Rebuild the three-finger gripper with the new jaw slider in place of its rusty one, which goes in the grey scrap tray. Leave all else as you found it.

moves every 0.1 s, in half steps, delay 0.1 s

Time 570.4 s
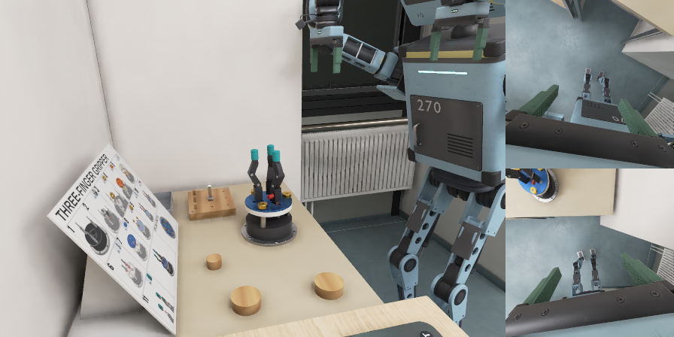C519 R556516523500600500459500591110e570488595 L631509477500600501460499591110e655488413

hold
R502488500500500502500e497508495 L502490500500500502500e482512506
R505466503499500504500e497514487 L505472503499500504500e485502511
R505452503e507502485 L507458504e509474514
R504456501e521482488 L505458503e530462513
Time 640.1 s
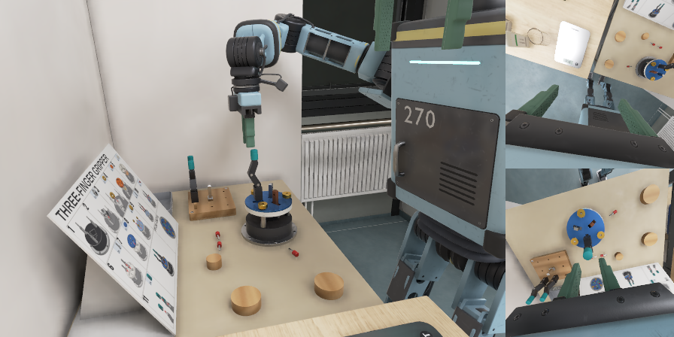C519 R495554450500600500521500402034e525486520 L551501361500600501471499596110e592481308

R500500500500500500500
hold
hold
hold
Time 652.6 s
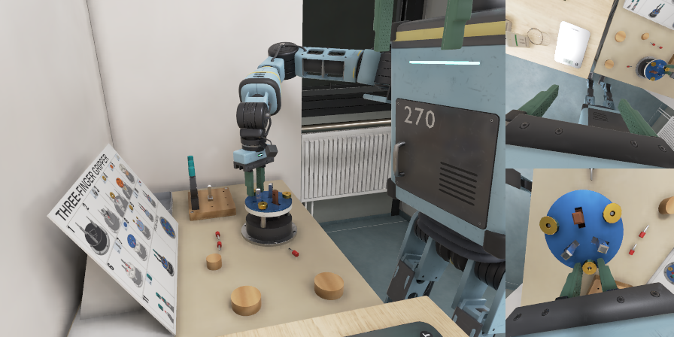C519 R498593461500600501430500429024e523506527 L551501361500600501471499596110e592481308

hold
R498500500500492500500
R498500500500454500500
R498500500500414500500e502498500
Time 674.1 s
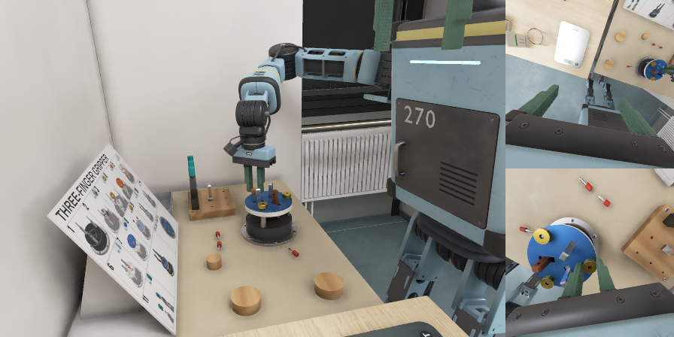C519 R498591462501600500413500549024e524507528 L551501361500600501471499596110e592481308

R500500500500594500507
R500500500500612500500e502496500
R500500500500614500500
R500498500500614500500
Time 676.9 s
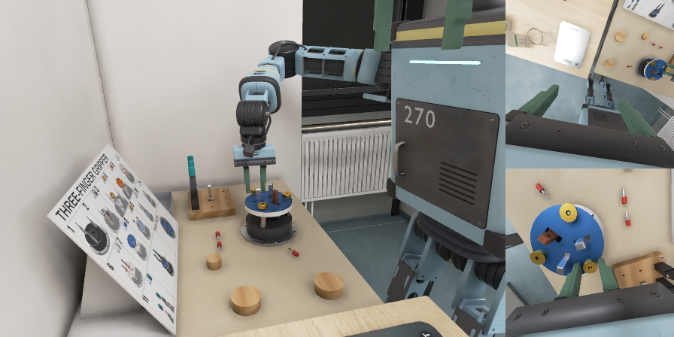C519 R498591461500600500400500492031e524504527 L551500361500600501471499596110e592481308

R500502500500402500500
R498502502500386500500
R500500500500386500500e500498500
R500500500500388500500
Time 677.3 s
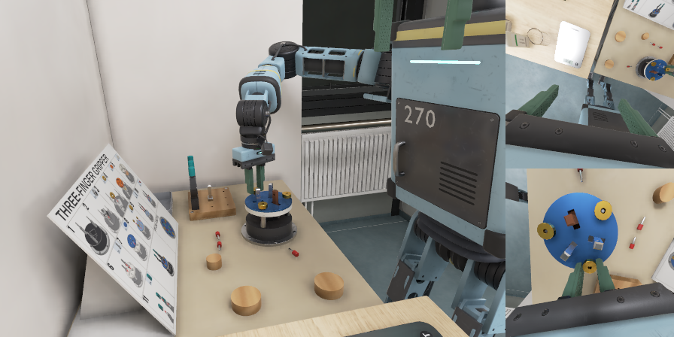C519 R498591461500600500435500424024e524505528 L551501361500600501471499596110e592481308

R500500500500386500500
R500500500500386500500e500500500
R500500500500386502500
R500500500500386502500
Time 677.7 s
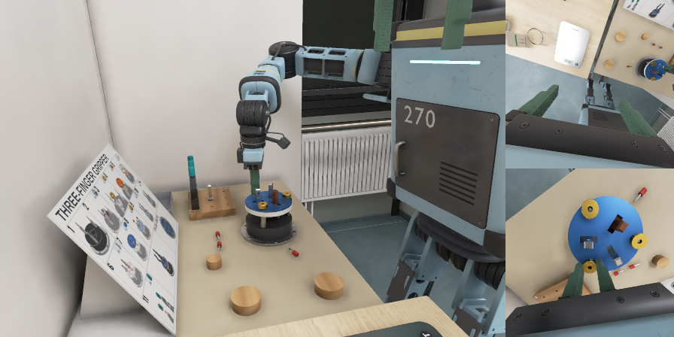C519 R498591462500600500515500401024e524506528 L551501361500600501471499596110e592481308

R500500500500386500500e500500500
R500500500500386500500
R500500500500386500500
R500500500500386500500e500500500
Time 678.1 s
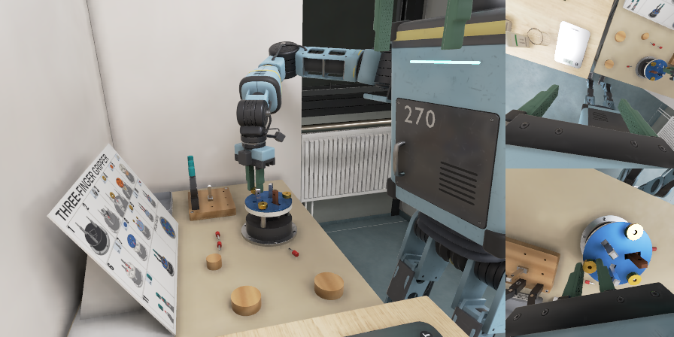C519 R498591462500600500578500437024e524506528 L551501361500600501471499596110e592481308

R500500498500386500500
R500500498500384500500
R500500498500386500500e500500500
R500500498500386500500
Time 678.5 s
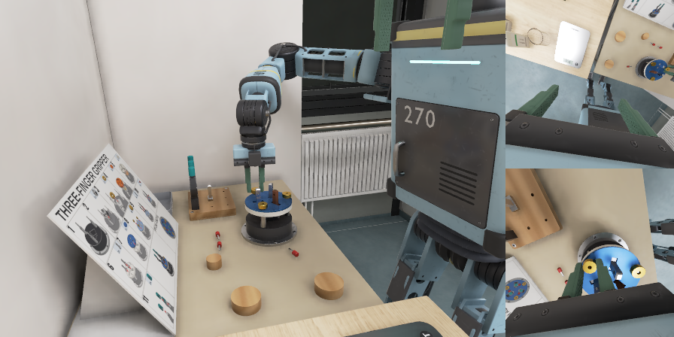C519 R498591462500600500598500518024e524506528 L550501361500600501471499596110e592481308

R500500498500386500500
R500500498498386500500e500500502
R500500498498384500500
R500500500500384500500
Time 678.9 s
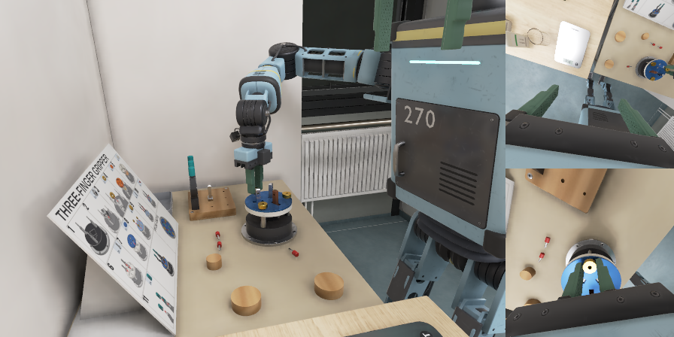C519 R498591462500600499542500591024e524506529 L550501361500600501470499596110e592482308

R502498500500386500500e500498500
R500498500500386500500
R500498500500386500500
R500498500500386500500
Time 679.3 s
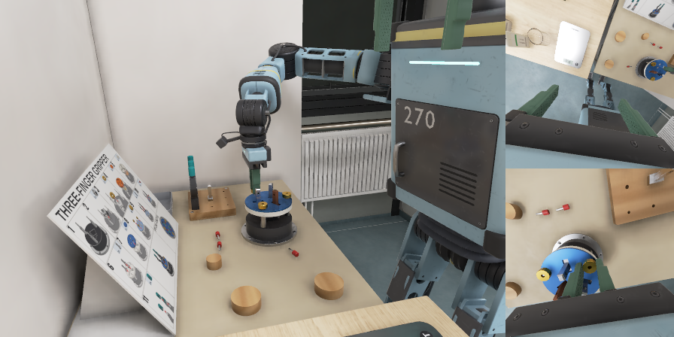C519 R498591461501600500458501591024e524507529 L551501361500600501470499596110e592481308

R500496500500388500500e500496498
R500498500500408500500
R500498500500452500500
hold
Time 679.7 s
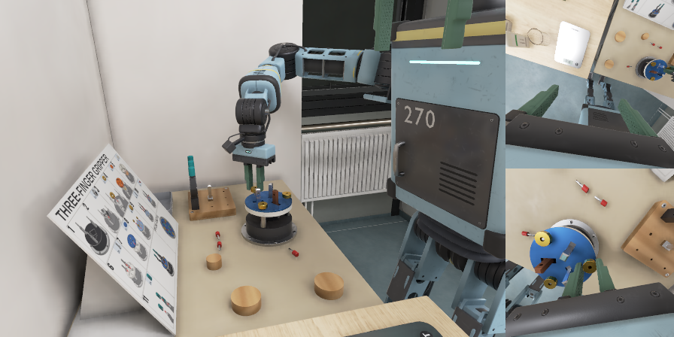C519 R498590461501600500414501550024e524506529 L551500361500600501471499596110e592481308

hold
hold
R498488502500504500500
R492474500500512500500
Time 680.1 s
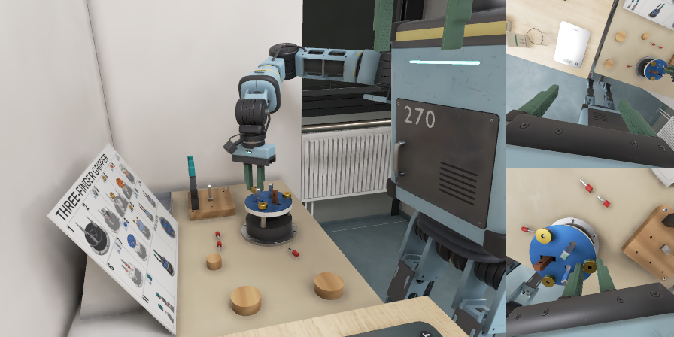C519 R498590462501600500413501549024e524507529 L550501361500600501471499596110e592481308

R475468502502536500500
R458468503502560500500
R450474493500578500500e493486478
R451482481500590500500e487486466
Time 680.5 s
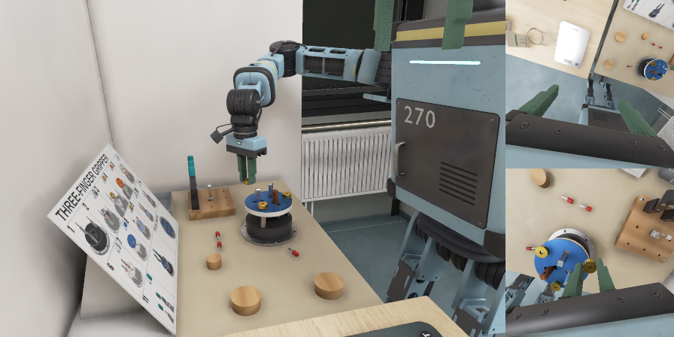C519 R491583462501600500434500575024e524505528 L551501361500600501471499596110e592481308

R459488466500594502500e482490455
R468494452500594500500e479496448
R475496441500594500500e481496440
R480502436500596502500
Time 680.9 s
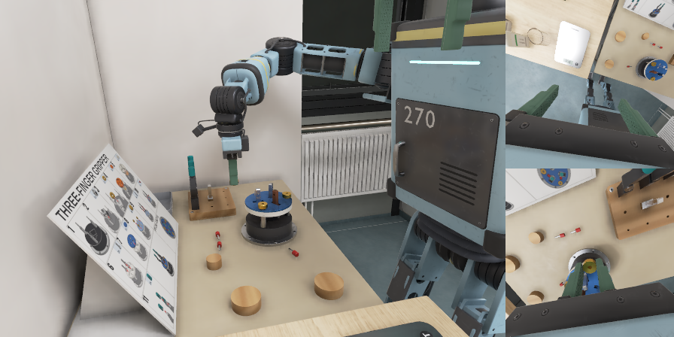C519 R483581453501600500498500600024e520502519 L550501361500600501470499596110e592481308

R488510438500596502500
R493516439500596500500
R497524442500594500500
R502532445500596500500e491506442
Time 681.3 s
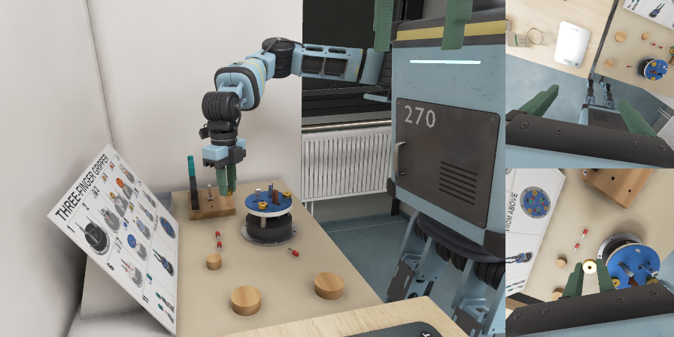C519 R480584438501600500571500571024e516504502 L550501361500600501470499596110e592481308

R507540450500596500500
R511544453500596502500
R513550454500596502500
R517554455500596500500
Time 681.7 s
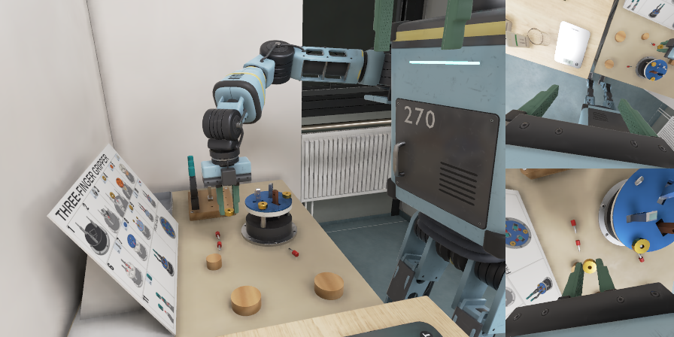C519 R482594428500600500600500506024e515508491 L551500361500600501471499596110e592481308

R516552458500590500500
R513552462500584502500e503522451
R511554472500566500500e504524456
R509554479500544500500
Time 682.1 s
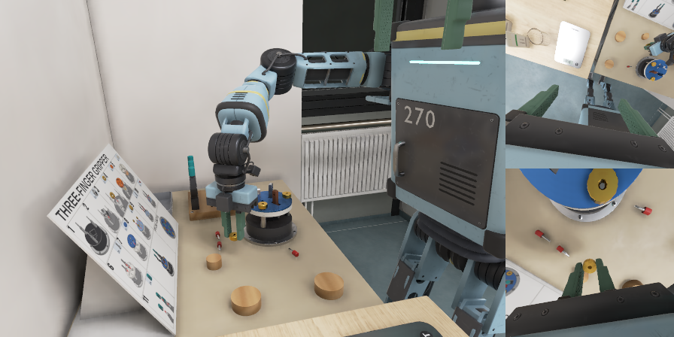C519 R485604420500600500588500453024e515512483 L551501361500600500471499596110e592481308

R505548489500524500500
R501534496500510502500
R500522500
R500516500
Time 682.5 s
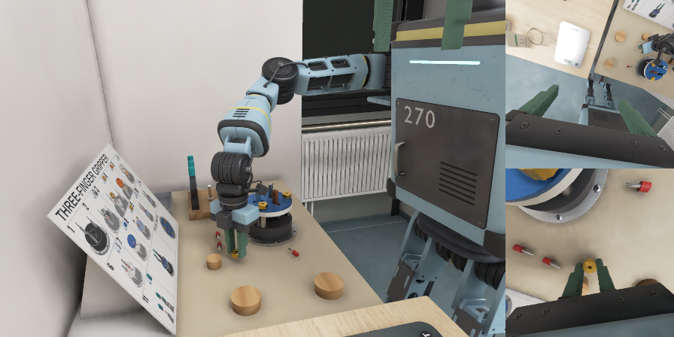C519 R486614418500600500579500439024e516518477 L550501361500600501471499596110e592481308

R500512500
R500508500
R500506500
R500506500
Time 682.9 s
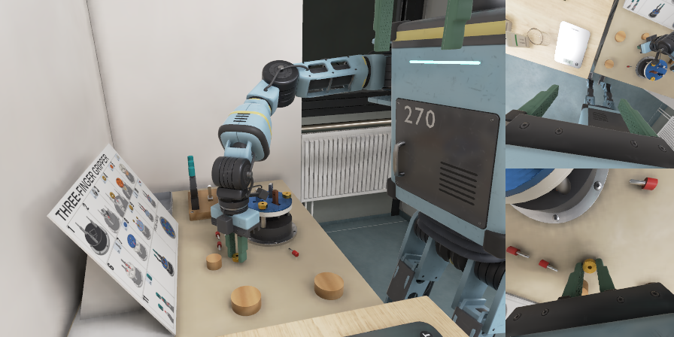C519 R486616418500600500579500439024e516520477 L551501361500600501471499596110e592481308

R500506500
R500508500
hold
hold
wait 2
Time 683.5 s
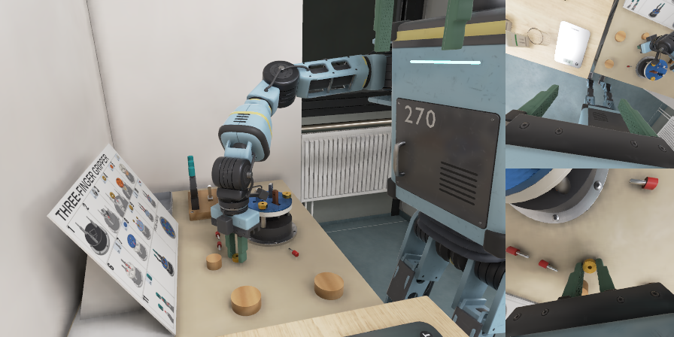C519 R486616418500600500579500439024e516520476 L551501361500600501470499596110e592481308

hold
R500504500
R502498500500500500515
R502498500500500500511
hold
R500498500
